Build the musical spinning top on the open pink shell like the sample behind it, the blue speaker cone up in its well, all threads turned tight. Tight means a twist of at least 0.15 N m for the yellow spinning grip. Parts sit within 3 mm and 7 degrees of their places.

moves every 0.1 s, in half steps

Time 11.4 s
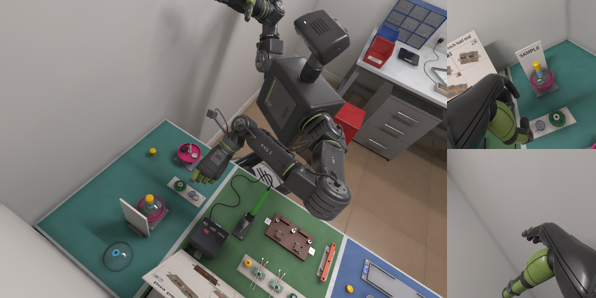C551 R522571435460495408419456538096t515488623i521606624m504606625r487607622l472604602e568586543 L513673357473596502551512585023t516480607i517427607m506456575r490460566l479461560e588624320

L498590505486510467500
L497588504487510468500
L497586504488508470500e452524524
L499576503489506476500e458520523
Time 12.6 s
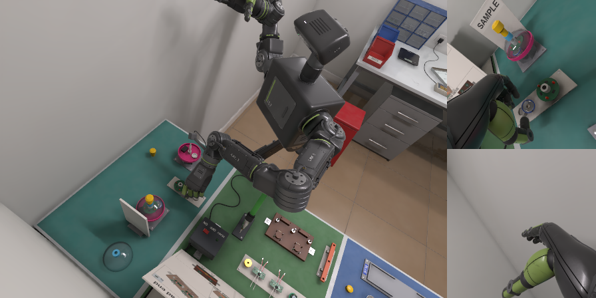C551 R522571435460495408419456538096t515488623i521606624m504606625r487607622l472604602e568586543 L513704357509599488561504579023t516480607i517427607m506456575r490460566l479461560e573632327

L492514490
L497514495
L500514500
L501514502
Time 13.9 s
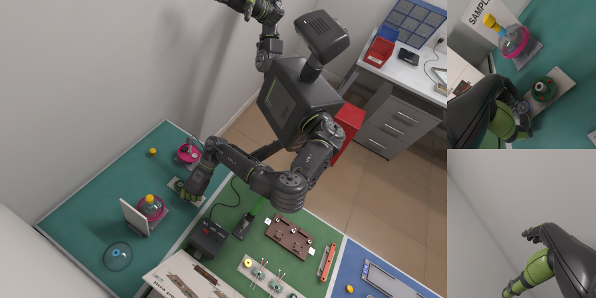C551 R522571435460495408419456538096t515488623i521606624m504606625r487607622l472604602e568586543 L512709356509599488561504579016t517475607i517432608m506456575r490460566l479461560e571635328

Lt500498500i501505500
Lt500501499i500501499
Lt500498499i500503498m500500498r500500498l500500499
Lt500497498i500503498m500500497r500500497l500500497
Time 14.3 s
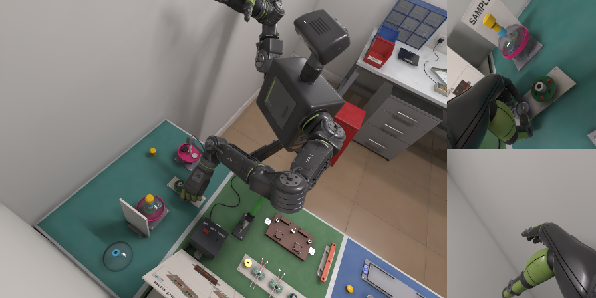C551 R522571435460495408419456538096t515488623i521606624m504606625r487607622l472604602e568586543 L512709356509599488561504579014t517475606i518435608m506456574r490460566l479461559e571635328

Lt501496499i501504499m500500497
Lt500497499m500500497r500500497l501500497
Lm500500497r500500497
Lm500500497r500500497l500499498
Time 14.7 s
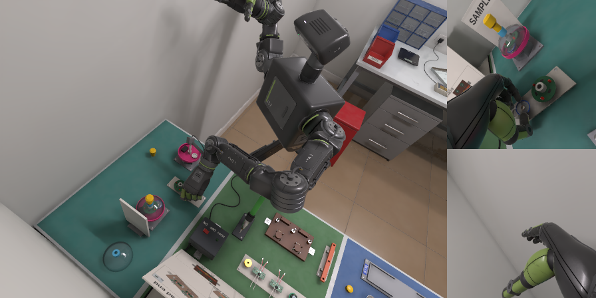C551 R522571435460495408419456538096t515488623i521606624m504606625r487607622l472604602e568586543 L512709356509599487561505579013t517474607i518435608m506456570r490460562l479461556e571635328

Lm500500497r500500497l500500498
L499492498
L500478500m500500497r500499498l500499498
L501454506504500507500
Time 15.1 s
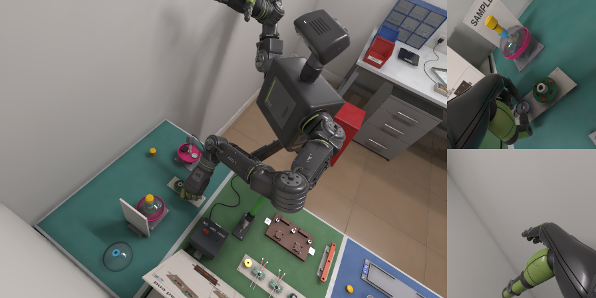C551 R522571435460495408419456538096t515488623i521606624m504606625r487607622l472604602e568586543 L512707356509599488561504579013t517473607i518435608m506456567r491460559l479460553e572634327

L502436517511500512500e522468490
L502432540516500516500m500499499r499499499l500499499
L502434565518500520500
L503448583520500519500
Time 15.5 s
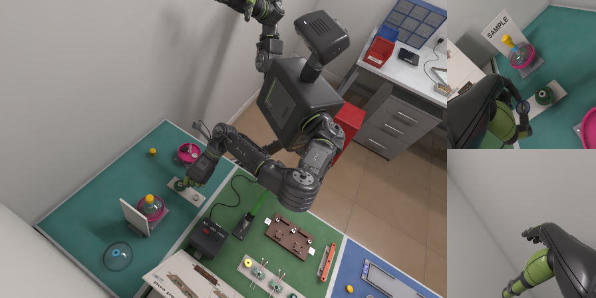C551 R522571435460495408419456538096t515488623i521606624m504606625r487607622l472604602e568586543 L512694365497600498561504579013t517473607i518435608m506455565r490459558l478459552e575629326

L500466591520500519500e476490522
L500482596520498519500e465498531
L501492593520498519500e463506532
L501506577518500515500
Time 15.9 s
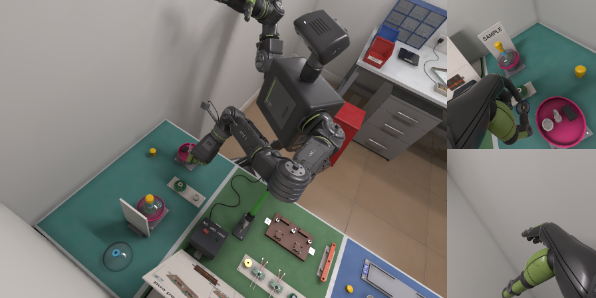C551 R522571435460495408419456538096t515488623i521606624m504606625r487607622l472604602e568586543 L511689386482598511560502580013t517473607i518435608m506455564r490458558l478459552e568628332

L501520556514500513500
L501528531509500509500
L503532510
L502520499
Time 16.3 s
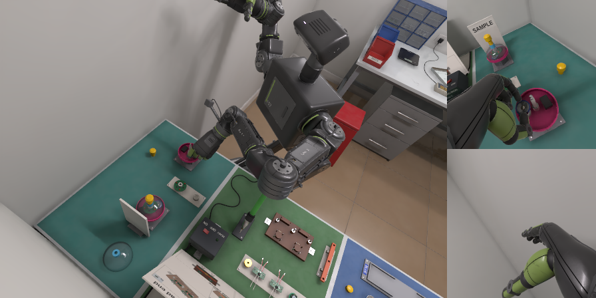C551 R522571435460495408419456538096t515488623i521606624m504606625r487607622l472604602e568587543 L511695394475595518560500580013t517473607i518435608m506455564r490458558l478459552e564633335

hold
hold
hold
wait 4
L502504499495500498500
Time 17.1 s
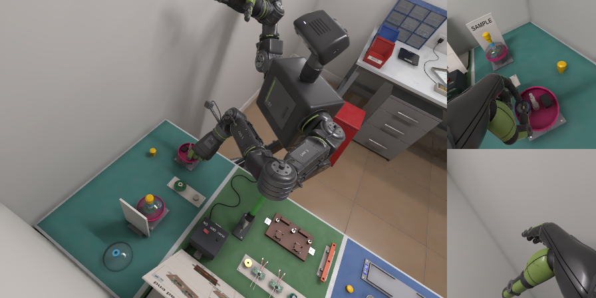C551 R522571435460495408419456538096t515488623i521606624m504606625r487607622l472604602e568587543 L510696394475595518560500580013t517473607i518435608m506455564r490458558l478459552e564634335

L502508499490500499500
L503512501492500498500
L503514501
L502514499
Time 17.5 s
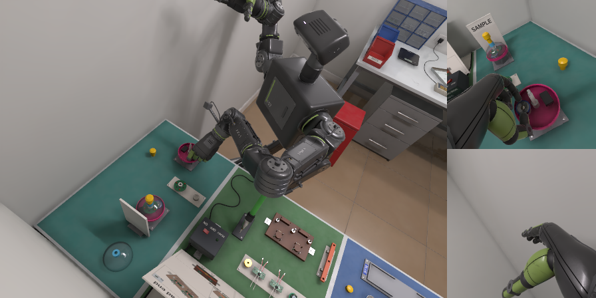C551 R522571435460495408419456538096t515488623i521606624m504606625r487607622l472604602e568587543 L511698394477596513560503580013t517473607i518435608m506455564r490458558l478459552e562635337

L501510497
L502504499e497498504
Le499492503
L502500499
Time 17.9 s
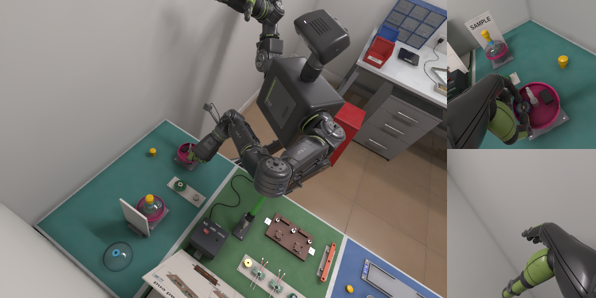C551 R522571435460495408419456538096t515488623i521606624m504606625r487607622l472604602e568586543 L511700394477596513560503580013t517473607i518435608m506455564r490458558l478459552e561635337

hold
Lt500498499i500504499
Lt500499500i500501500
L500498500t500501500i500499500
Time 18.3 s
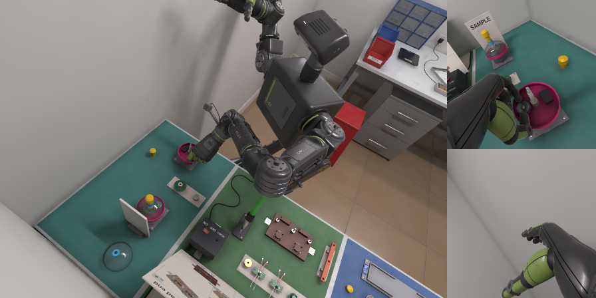C551 R522571435460495408419456538096t515488623i521606624m504606625r487607622l472604602e568587543 L511700393477596513560503580013t518473607i518435608m506455564r490458558l478459552e562635337

Lt499504500i500497500
Lt499506501i499494500
Lt499506500i499492499m500501504r500500502l500500502
Li499495499m500501507l500500503
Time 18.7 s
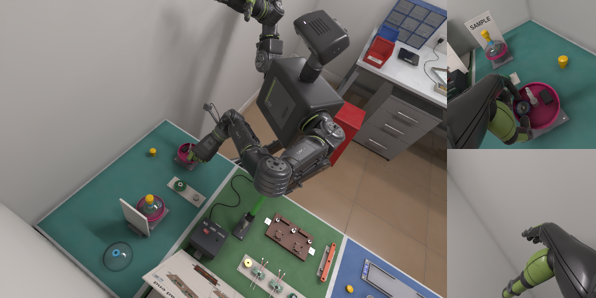C551 R522571435460495408419456538096t515488623i521606624m504606625r487607622l472604602e568587543 L511700394477596513560503580020t517478608i517430608m506455565r490458558l478459552e561635337

Lt500501499m500501507r500501506l500501503
Lm500500505l500501502
L502498499m500500503r500501505l501502504
L502494499r500500502
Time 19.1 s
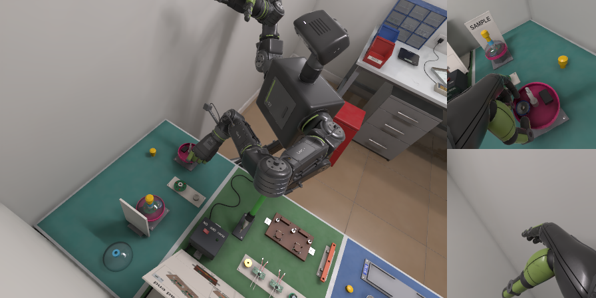C551 R522571435460495408419456538096t515488623i521606624m504606625r487607622l472604602e568587543 L511700394477596513560503580023t517480607i516427607m506457573r490460564l478460556e561635337

L502480499m500500501r500500502l501501503
L500466500
L499450498l500500501
L501446497
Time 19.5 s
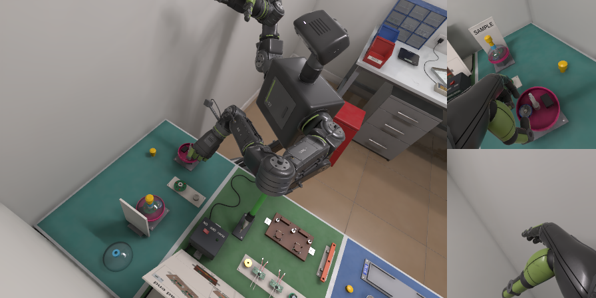C551 R522571435460495408419456538096t515488623i521606624m504606625r487607622l472604602e568587543 L511693394477596513560503580023t517480607i516427607m506457574r490460566l479461559e563631337

L502464499
hold
L500498500
hold
hold
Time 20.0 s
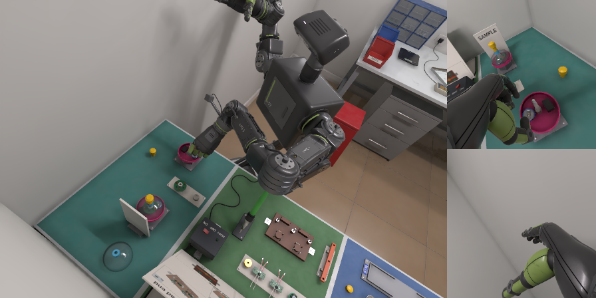C551 R522571435460495408419456538096t515488623i521606624m504606625r487607622l472604602e568587543 L511689394477596513560503580023t517480607i516427607m506457574r490460566l479461559e563629337

Lt500501504i500496506m500500505
Lt502509513i501486515m499498521
Lt500521516i504475516m499477542
Lt499528512i506474509m500445544
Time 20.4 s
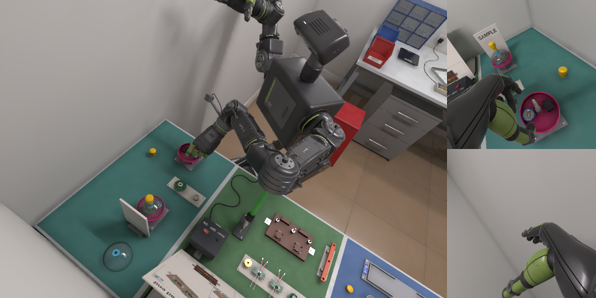C551 R522571435460495408419456538096t515488623i521606624m504606625r487607622l472604602e568587543 L511689394477596513560503580054t518495622i518405624m505446608r490460566l479461559e563629337

Lt499523504i505486503m501447528
Lt498512500i504496500m501463509
Li502498500m501483500
hold
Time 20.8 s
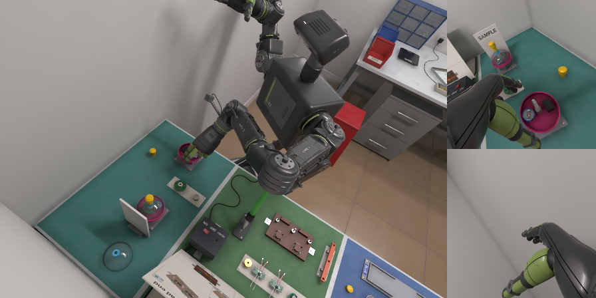C551 R522571435460495408419456538096t515488623i521606624m504606625r487607622l472604602e568587543 L511689394477596513560503580096t515511623i523395624m506396626r490460566l479461559e563629337

Lt499501500
L501498497500502500500t500492502i500505501m500504500
L498498492498510501500t500483502i500512501m500511500
L496496484496520500500t500487501m500511500
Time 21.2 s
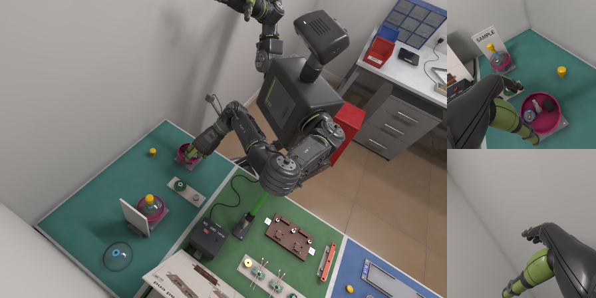C551 R522571435460495408419456538096t515488623i521606624m504606625r487607622l472604602e568587543 L510689393478597513564504577083t515502625i523405627m506402626r490460566l479461559e564629336

L494496476496528500500t500491500m500511500e532492471
L492494473496532500500i500507499m500511500
L491494471493534499500i500509499m500512499
L491496471493536499500t500499498i500510500m500512500
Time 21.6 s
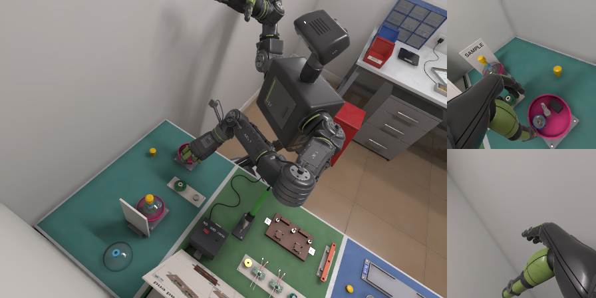C551 R522571435460495408419456538096t515488623i521606624m504606625r487607622l472604602e568586543 L509688387483598513581506559065t515496625i523415625m506416625r490460566l479461559e572628329

L491496471494536501500t500492499i500511500m500512500
L491496471496536500500t500490500i500512500m500512500
L489496472495534498500t500489500i500512500m500512500
L489496472493534499500t500489500i500511500m500505500e536496478
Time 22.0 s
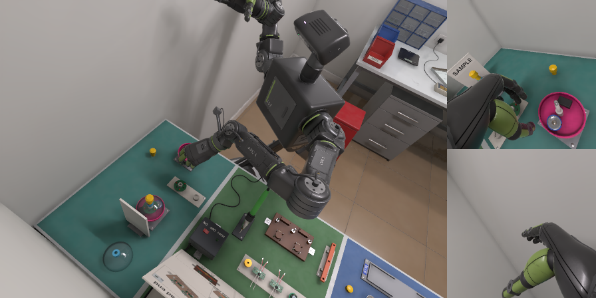C551 R522571435460495408419456538096t515488623i521606624m504606625r487607622l472604602e568586543 L506688381488598513593507535039t515485625i523429626m506431625r490460566l479461559e581629322

L490498474493536499500t500490500i500505500m500505500e533496482
L492498473493536499500t500489500i500504500e531500483
L492500473493534499500t500498499i500503499m500504499e526502485
L489500472495534498500t500497500i500501500m500501500e524500486
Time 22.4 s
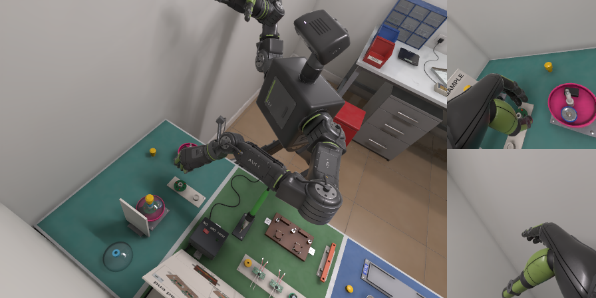C551 R522570435460495408419456538096t515488623i521606624m504606625r487607622l472604602e568586543 L505688375493599510599506508025t515475624i523435625m506435625r490460566l479461559e588629319

L489502472495534498500t500497500i500501500m500501500e517500493
L489502472494534501500t500492498i500503499m500503499r500500497l500499498
L490504474494536501500t500499500i500501500m500501500r501500500l501500500
L492506473493536499500t499500500i500499500m500499500r500500501l500500501
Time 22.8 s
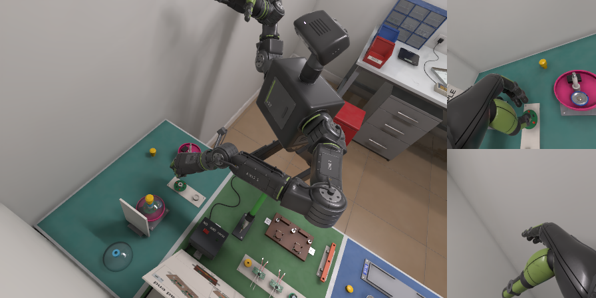C551 R522571435460495408419456538096t515488623i521606624m504606625r487607622l472604602e568587543 L503689369497600507598505482019t515471624i523437625m506437625r490460565l479461559e591630317

L493510474491534500500t500502501
L492514477491534500500
L492520482493536499500
L495524487493534499500
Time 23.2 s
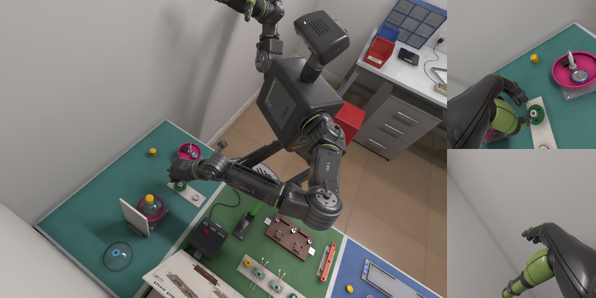C551 R522571435460495408419456538096t515488623i521606624m504606625r487607622l472604602e568587543 L501693364499600503590502456022t515472624i523435625m506435625r490460566l478461560e590633317

L498526492495526498500
L501524497496516500500
L500514500498508501500
L501504502
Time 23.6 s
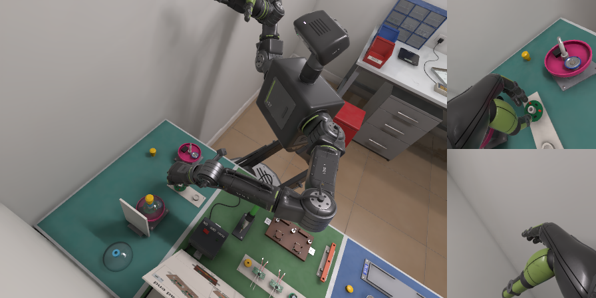C551 R522571435460495408419456538096t515488623i521606624m504606625r487607622l472604602e568587543 L501697363500600501585501447022t515472624i523435625m506435625r490460566l478461560e589637317

hold
hold
L499510503497504499500e493494504
L498522505495508498500e488496507
L498526505495506498500e487508505
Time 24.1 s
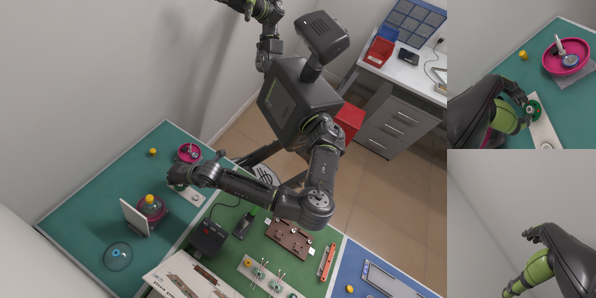C551 R522570435460495408419456538096t515488623i521606624m504606625r487607622l472604602e568587543 L501699364500600500583500445022t515472624i523435625m506435625r490460566l478461560e587637318

L501524502e492514502
L501518502e497506502
L503512501e500502500
L501502502e502500499
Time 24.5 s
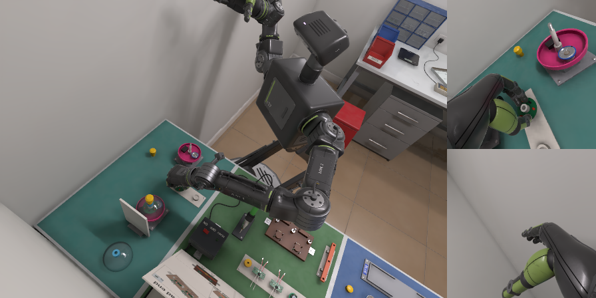C551 R522571435460495408419456538096t515488623i521606624m504606625r487607622l472604602e568587543 L501704364501600498582498443022t515472624i523435625m506435625r490460566l478461560e586639318

hold
hold
Lt500495500i500504500m500504500
hold
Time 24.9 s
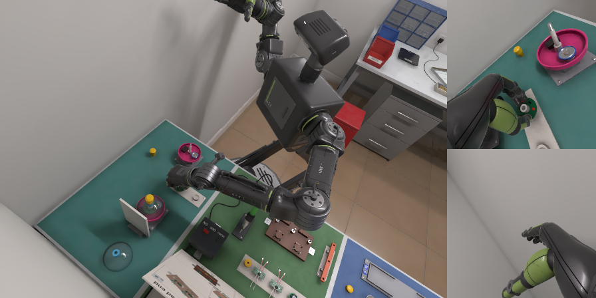C551 R522571435460495408419456538096t515488623i521606624m504606625r487607622l472604602e568587543 L501705364501600498582498443022t515472624i523435625m506435625r490460566l478461560e586638318

Lt499500500i500504500m500504500
Lt500502500i500504500m500504500
Li500504500m500504500
Li500505500m500505500
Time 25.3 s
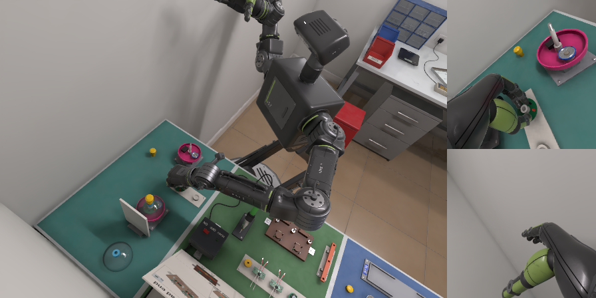C551 R522571435460495408419456538096t515488623i521606624m504606625r487607622l472604602e568587543 L501704364501600498582498443014t515471624i523441625m506441625r490460566l478461560e586638318

Li500505500m500505500
Li500505500m500505500
Lm500505500
Lt500496499i500501499m500501499
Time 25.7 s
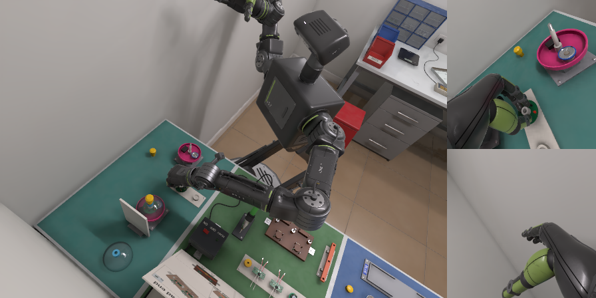C551 R522571435460495408419456538096t515488623i521606624m504606625r487607622l472604602e568587543 L501704364501600498582498443011t515472625i524446626m506446626r490460566l478461560e586638318

Lt501489497i499502498m500502498r500500498l501500498
Lt501484496i499504498m499504497r500500497
L500498500t501485496i499506498m499506497l501500497
Li499507498r500500497
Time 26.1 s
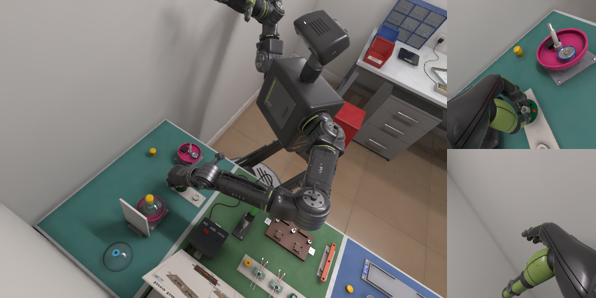C551 R522571435460495408419456538096t515488623i521606624m504606625r487607622l472604602e568587543 L501704364501600498582498443007t515468624i524445625m506446625r490460564l479461558e586638318

Li498508497m500507497r500500497l501500497
Lr500500497
Lr500500497l500500498
Lr500500497l500500498
